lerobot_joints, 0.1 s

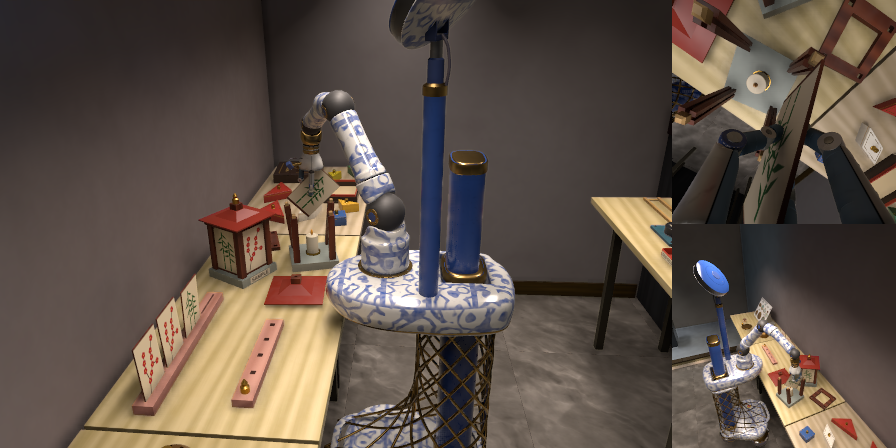R joints 42 31 -22 87 16 62 10, 347 -427 246, 6 -1 -100, 20 -98 2, 0, tips 0 -8 144, 5 5 145, -4 6 145. Torso joints 577. Base. Camera 6 1474 920, 12 -91 -39, -99 -12 -3
{"j1.pos": 42.0, "j2.pos": 31.4, "j3.pos": -21.9, "j4.pos": 87.2, "j5.pos": 15.9, "j6.pos": 62.0, "j7.pos": 10.2, "grip.pos": 0, "thumb_x.pos": 0.0, "thumb_y.pos": -8.2, "thumb_z.pos": 144.1, "index_x.pos": 5.1, "index_y.pos": 5.3, "index_z.pos": 144.8, "middle_x.pos": -4.2, "middle_y.pos": 5.7, "middle_z.pos": 144.6, "t1.pos": 577.2, "forward.pos": 0.0, "left.pos": 0.0, "turn_left.pos": 0.0}

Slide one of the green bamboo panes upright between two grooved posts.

{"j1.pos": 41.9, "j2.pos": 30.2, "j3.pos": -22.2, "j4.pos": 85.4, "j5.pos": 15.4, "j6.pos": 64.8, "j7.pos": 10.7, "grip.pos": 25, "thumb_x.pos": 0.0, "thumb_y.pos": 18.2, "thumb_z.pos": 125.3, "index_x.pos": -26.6, "index_y.pos": -14.8, "index_z.pos": 113.0, "middle_x.pos": 25.6, "middle_y.pos": -14.7, "middle_z.pos": 113.6, "t1.pos": 577.4, "forward.pos": 0.2, "left.pos": -0.2, "turn_left.pos": 0.0}
